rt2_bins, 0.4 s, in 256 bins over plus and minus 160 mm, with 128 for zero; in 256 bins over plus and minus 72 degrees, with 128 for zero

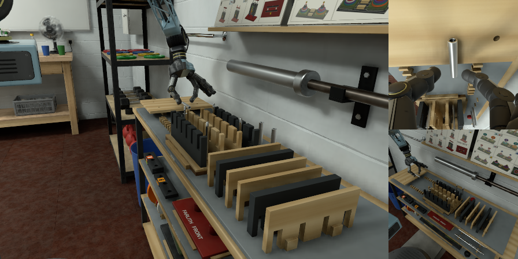R 739 340 95, -2 -38 -93, 98 -19 6, 36, tips 0 -34 177, 30 123 158, 0 25 178, -30 123 158. Camera 180 -798 389, 44 83 -33, 89 -47 1

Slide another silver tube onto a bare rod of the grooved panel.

0 127 116 135 162 123 132 206 128 132 126 128 128 128 128 128 128 128 128 128
